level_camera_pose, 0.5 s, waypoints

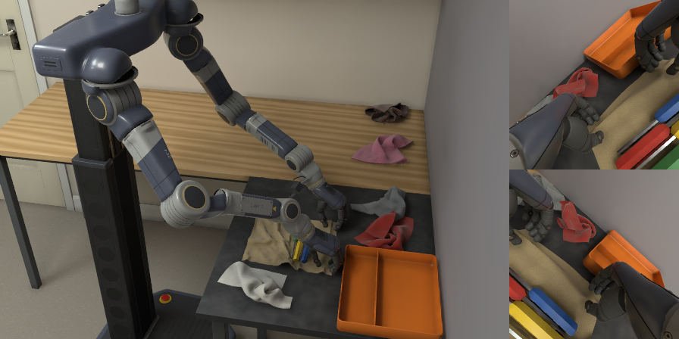R 185 1114 1248, 3 100 5, 100 -3 -4, 19, tips 15 30 124, 21 64 125, 4 64 125, -12 65 122, -28 66 109. L 223 1114 1424, 1 100 -6, -93 3 38, 18, tips 15 -30 124, 21 -64 126, 4 -63 125, -13 -65 122, -28 -66 109. Base. Camera 1129, -1 54 84, 100 1 0
R546778562503600505600497496019t500500500i500500500m500500500r500500500l500500500 L556778606501600494407503538018t500500500i500500500m500500500r500500500l500500500 B500500500

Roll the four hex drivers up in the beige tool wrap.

R546779562503600505600497496006t500506500i500492500m500492500r500490500l500490500 L555779606501600494407503538003t500491501i500510500m500508501r500510500l500510500
